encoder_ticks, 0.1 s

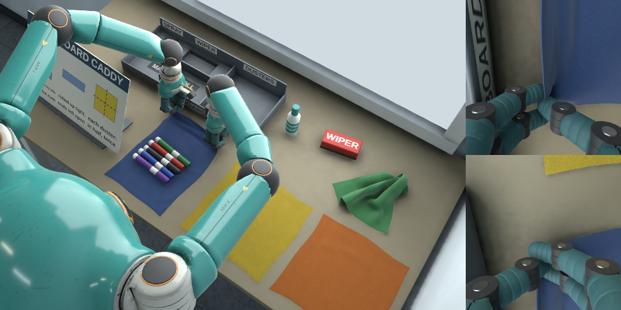R joints 100 23 -73 62 81 -85 -121, 561 18 26, -3 -1 -100, -100 -1 3, 0, tips 0 0 144, 12 -4 142, -12 5 147. L joints 116 53 -113 81 -69 60 -136, 565 196 30, -4 0 -100, -100 0 4, 0, tips 0 4 145, 12 -5 148, -12 -1 146. Torso joints 410. Base. Camera -84 -482 1264, 43 30 -85, 61 -79 3
3188,2309,1215,2750,2973,1078,672,0,0,0,144,12,-4,142,-12,5,147,3372,2649,760,2971,1262,2731,501,0,0,4,145,12,-5,148,-12,-1,146,410,0,0,2048

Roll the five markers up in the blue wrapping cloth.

3188,2309,1215,2750,2973,1078,672,0,0,9,137,12,-3,141,-12,-6,140,3372,2649,760,2971,1262,2731,500,0,0,-22,129,12,18,135,-12,18,135,410,0,0,2048
